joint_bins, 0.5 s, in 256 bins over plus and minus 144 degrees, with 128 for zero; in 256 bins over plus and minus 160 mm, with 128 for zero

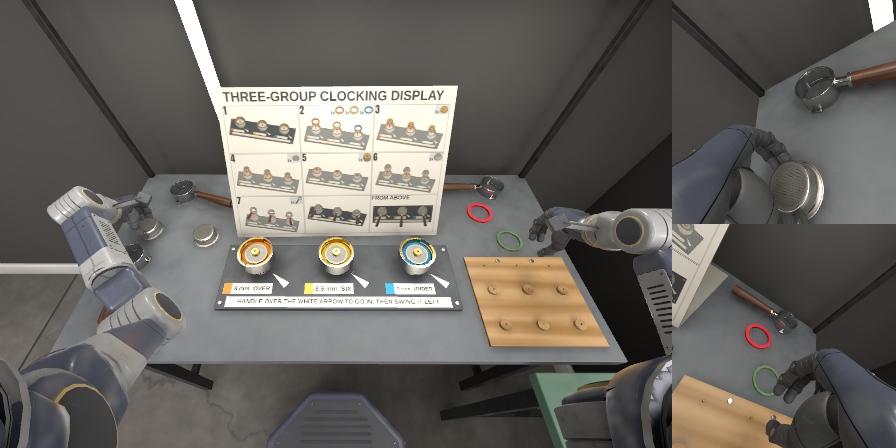R joints 93 56 -79 97 52 -66 7, 454 -460 121, -1 0 -100, 98 -17 -1, 26, tips 15 26 125, 24 68 126, 6 67 126, -10 40 66, -21 39 60. L joints 32 44 14 49 6 -58 -27, 582 535 20, 0 0 -100, -94 -34 0, 54, tips 15 -11 124, 24 -81 125, 6 -80 125, -10 -43 56, -22 -42 51. Torso joints 664. Base. Head 0 53. Camera 108 0 658, 60 0 -80, 0 -100 0

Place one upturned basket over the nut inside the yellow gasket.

128 128 128 128 128 128 128 70 128 128 128 128 128 128 128 128 128 128 128 128 128 128 128 126 128 127 138 127 118 130 106 128 128 128 128 128 128 128 128 128 128 128 128 128 128 128 128 128 128 128 128 128
